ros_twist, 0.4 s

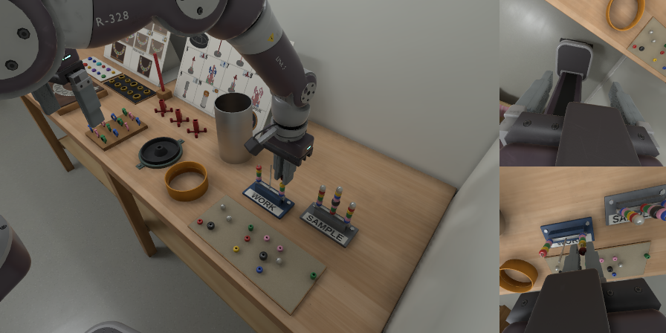R 507 -413 110, 0 0 -100, -34 -94 0, 13. L 347 -54 293, 0 0 -100, 0 -100 0, 94. Base. Camera 50 -518 592, 66 27 -70, 37 -93 -1

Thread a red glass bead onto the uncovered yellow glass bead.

right_twist: {linear: {x: -0.001, y: 0.001, z: -0.033}, angular: {x: 0.00, y: 0.01, z: 0.00}}
right_gripper: {position: 0.023}
left_twist: {linear: {x: 0.000, y: 0.000, z: 0.000}, angular: {x: 0.00, y: 0.00, z: 0.00}}
left_gripper: {position: 0.094}
cmd_vel: {linear: {x: 0.000, y: 0.000}, angular: {z: 0.000}}
